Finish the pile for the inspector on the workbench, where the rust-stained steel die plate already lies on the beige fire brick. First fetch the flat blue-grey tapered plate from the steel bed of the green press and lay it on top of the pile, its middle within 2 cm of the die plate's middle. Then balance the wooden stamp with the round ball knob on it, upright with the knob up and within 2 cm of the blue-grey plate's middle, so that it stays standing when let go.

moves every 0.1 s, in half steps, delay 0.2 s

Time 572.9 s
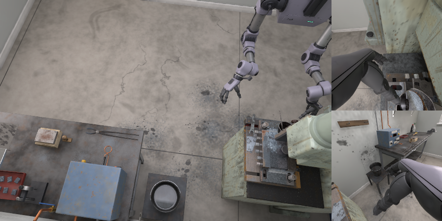C567 R614840415522579442405502468096t515488623i526605624m505606625r484606622l460602603e651822527 L740848390478587455409465478096t515512623i526395624m505394625r484394622l460398603e749816483

hold
L509498514498500500500
L520498533494498498500
L533496554492496496500
L538490568490496497500
L541484576490496497500
L541478580488496497500
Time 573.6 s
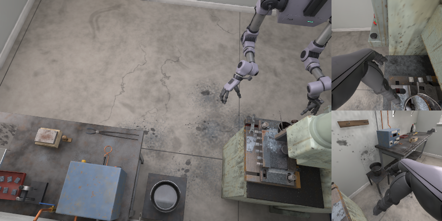C567 R614840415522579442405502467096t515488623i526605624m505606625r484606622l460602603e651822527 L746847399480584450409465478096t515512623i526395624m505394625r484394622l460398603e752819495

L534476572490498497500
L528476564492498496500
L519482543494498496500
hold
hold
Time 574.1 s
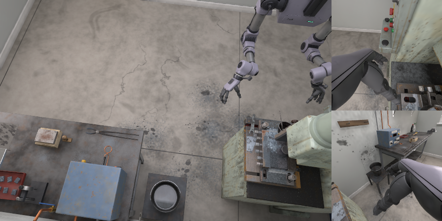C567 R614840415522579442405502467096t515488623i526605624m505606625r484606622l460602603e651822527 L754841417483580442408466479096t515512623i526395624m505394625r484394622l460398603e758822514

L500500498
hold
B500499500
B500493499
B500483497
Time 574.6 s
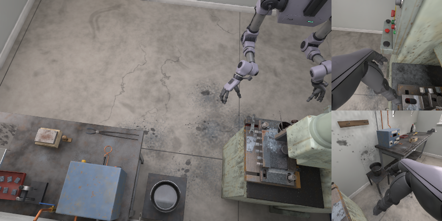C567 R614840415522579442405502468096t515488623i526605624m505606625r484606622l460602603e651822527 L754841417484580442408466479096t515512623i526395624m505394625r484394622l460398603e758822515

B501470495
B501459493
B501449492
B501442491
B501436490
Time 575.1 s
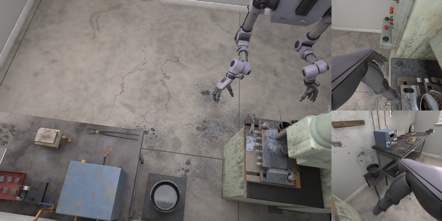C567 R599840418520579442405502469096t515488623i526605624m505606625r484606622l460602603e640822529 L739841417483580442408466481096t515512623i526395624m505394625r484394622l460398603e747822515

B500433489
B500433489
B501434489
B501438490
B501445491
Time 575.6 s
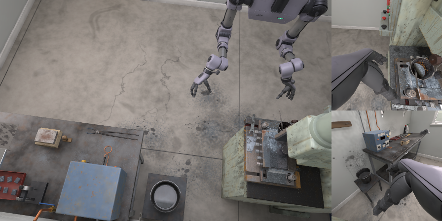C567 R556840428518579441404502473096t515488623i526605624m505606625r484606622l460602603e600822537 L696841421480580443407466485096t515512623i526395624m505394625r484394622l460398603e706822518

B501451492
B501461493
B500472495
B500485497
B501494499
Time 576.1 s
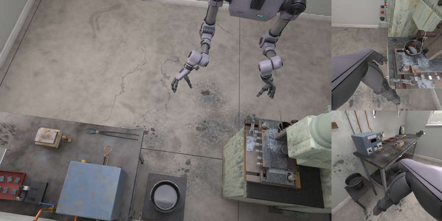C567 R530839434516579440403502476096t515488623i526605624m505606625r484606622l460602603e576822543 L669841424479580444407466487096t515512623i526395624m505394625r484394622l460398603e682822521

B505497500
B512493499
B521486497
B528480496
B534476495
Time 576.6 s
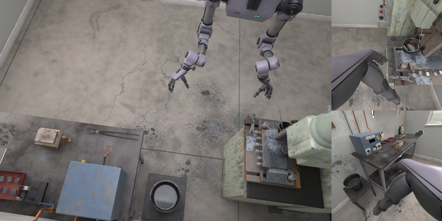C567 R526840432516579440403502476096t515488623i526605624m505606625r484606622l460602603e573822541 L666841421479580444407466488096t515512623i526395624m505394625r484394622l460398603e679822519

B540472494
B546469494
B550465493
B554463493
B557461492
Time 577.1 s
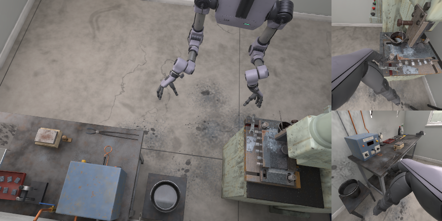C567 R503840415515579440402502478096t515488623i526605624m505606625r484606622l460602603e552822522 L642841401477580444406466490096t515512623i526395624m505394625r484394622l460398603e657822498

B559459492
B559459492
B559460492
B557461492
B556462492
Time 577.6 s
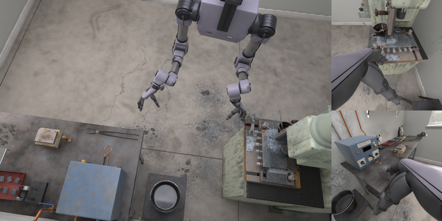C567 R471840393513579440402502481096t515488623i526605624m505606625r484606622l460602603e524822499 L610841375476580445406466492096t515512623i526395624m505394625r484394622l460398603e628822471

B552464493
B549466493
B543470494
B538474495
B531479496
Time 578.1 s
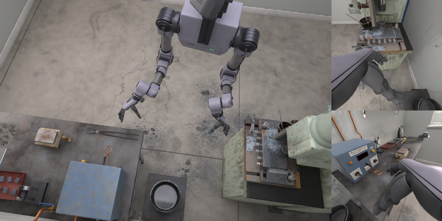C567 R444839375511579439401502484096t515488623i526605624m505606625r484606622l460602603e499822480 L582841353474580446406466495096t515512623i526395624m505394625r484394622l460398603e602822449

B524483497
B517488497
B510494498
hold
hold
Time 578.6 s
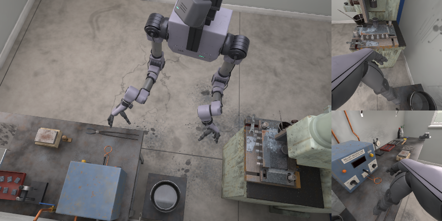C567 R431839367511579439401502485096t515488623i526605624m505606625r484606622l460602603e488822471 L569841344474580446406466496096t515512623i526395624m505394625r484394622l460398603e591822439

hold
hold
hold
hold
R500502500 L500502500
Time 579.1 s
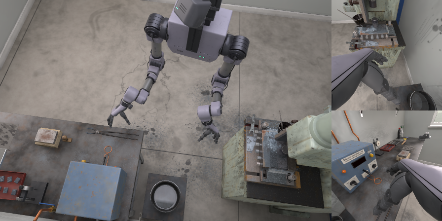C567 R432840368511579439401502485096t515488623i526605624m505606625r484606622l460602603e488822471 L570841344474580446406466496096t515512623i526395624m505394625r484394622l460398603e591822440

R500512500e500512500 L500512500e500512500
R500526500e500528500 L500526500e500528500
R500540500e500540500 L500540500e500540500
R500550500e500542502 L500550500e500542502
R500554500e500542504 L500554500e502542504
R500546502e500542502 L500546500e502542502
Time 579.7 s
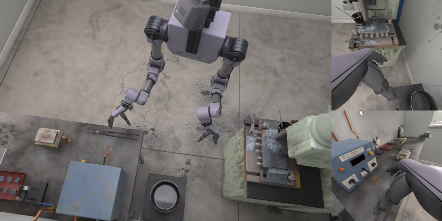C567 R432846367511579439401502485096t515488623i526605624m505606625r484606622l460602603e488829471 L570847344474580446406466496096t515512623i526395624m505394625r484394622l460398603e591829440

R500540500e500542500 L500542500e500542500
R500540500e500542500 L500540500e500542500
R500542500e500542500 L500542502e500542500
R500542500e500542500 L500542502e500542500
R500538500e500542498 L500540500e500542500
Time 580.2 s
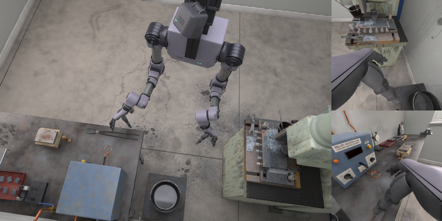C567 R432859368511579439401502485096t515488623i526605624m505606625r484606622l460602603e488840472 L570860344474580446406466496096t515512623i526395624m505394625r484394622l460398603e591840440

R500538500e500542498 L500538500e500542498
R500542500e500542500 L500540500e500542498
R500538500e500542498 L500538500e500542498
R500526500e500540496 L500526500e498540496
L500510498
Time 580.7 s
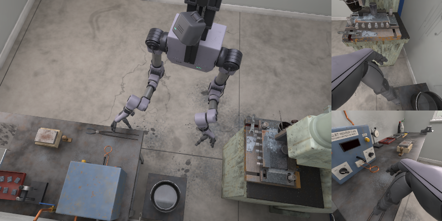C567 R432870368511579439401502485096t515488623i526605624m505606625r484606622l460602603e488851472 L570871344474580446406466496096t515512623i526395624m505394625r484394622l460398603e591851440

L500502498
hold
R500504500
hold
hold
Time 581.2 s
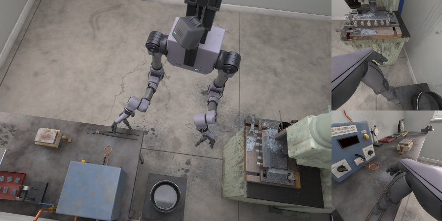C567 R432871368511579439401502485096t515488623i526605624m505606625r484606622l460602603e488854471 L570873344474580446406466496096t515512623i526395624m505394625r484394622l460398603e591854439

L500500498
L504498494496502498500
L507494486492504494500
L511492479488506493500
L510488473485508491500
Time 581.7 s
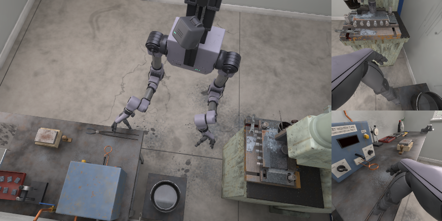C567 R432872367511579439401502485096t515488623i526605624m505606625r484606622l460602603e488854471 L571872342474579444405468498096t515512623i526395624m505394625r484394622l460398603e592854439

L514484467481510489500
L516480461477512485500
L517474457473514482500
L517468453469518480500
L515462451467520476500
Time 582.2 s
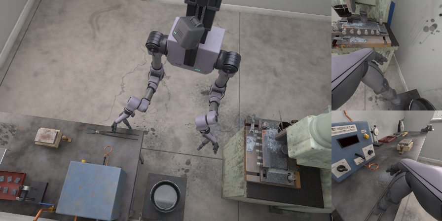C567 R432872367511579439401502485096t515488623i526605624m505606625r484606622l460602603e488854471 L575867332477570433403480513096t515512623i526395624m505394625r484394622l460398603e595854439

L511456451464524472500
L505450454462526470500
L499446456462528468500
L492442460460532464500
L482440469458536460500
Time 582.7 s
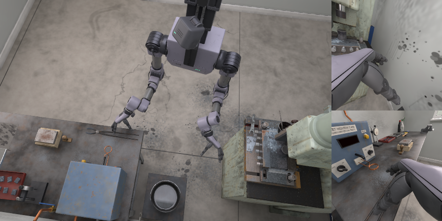C567 R432872368511579439401502485096t515488623i526605624m505606625r484606622l460602603e488854471 L576854319475552418408513536096t515512623i526395624m505394625r484394622l460398603e602853439

L473440478457540458500
L463444486457542456500
L454448497457544454500
L444456509457546452500
L441466522459548448500
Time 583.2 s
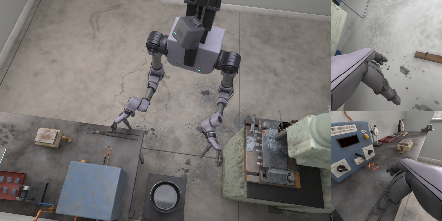C567 R432872367511579439401502485096t515488623i526605624m505606625r484606622l460602603e488854471 L568838314460531414440561551096t515512623i526395624m505394625r484394622l460398603e611852439

L438478530459550446500
L436492540461552444500
L437510546463554442500e529492490
L447530549468556440500
L457550551474556435500
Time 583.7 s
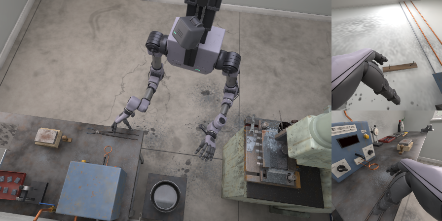C567 R432872367511579439401502485096t515488623i526605624m505606625r484606622l460602603e488854471 L551834323437527427501594535096t515512623i526395624m505394625r484394622l460398603e620850437

L477568549480552431500
L499584544488550427500
L522596537496544424500
L548602529501538422500
L572600524507532421500
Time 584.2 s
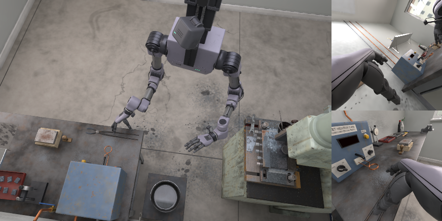C567 R432872368511579439401502485096t515488623i526605624m505606625r484606622l460602603e488854471 L545851335434556450561579506096t515512623i526395624m505394625r484394622l460398603e625848433

L593592519513524421500
L609580514515516423500
L619562511518510427500
L627546511520504429500
L625528511518500433500
